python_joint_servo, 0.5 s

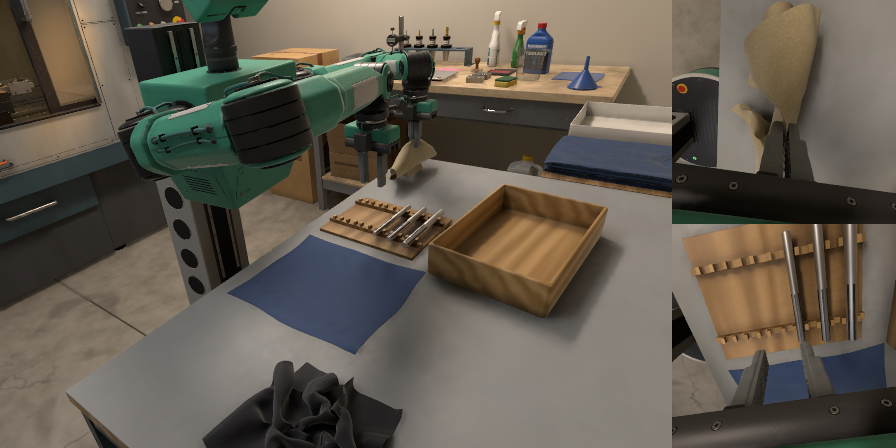R joints 106 18 -92 116 -76 87 16, 421 15 138, 0 0 -100, 99 -15 0, 34. L joints 89 81 -78 134 97 -98 -43, 392 363 110, 1 0 -100, 99 -11 1, 3. Torso joints 502. Base. Camera 799 -794 514, -45 76 -48, 87 48 -6
right.servo_j([1.845, 0.315, -1.601, 2.021, -1.319, 1.512, 0.271])
right.gripper.move(0.034)
left.servo_j([1.557, 1.414, -1.362, 2.333, 1.695, -1.706, -0.752])
left.gripper.move(0.003)
torso.move(0.502)
base.move(0.000, 0.000, 0.000)

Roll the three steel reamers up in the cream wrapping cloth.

right.servo_j([1.843, 0.316, -1.602, 2.023, -1.321, 1.510, 0.273])
left.servo_j([1.533, 1.355, -1.403, 2.264, 1.637, -1.668, -0.768])
left.gripper.move(0.000)
torso.move(0.503)
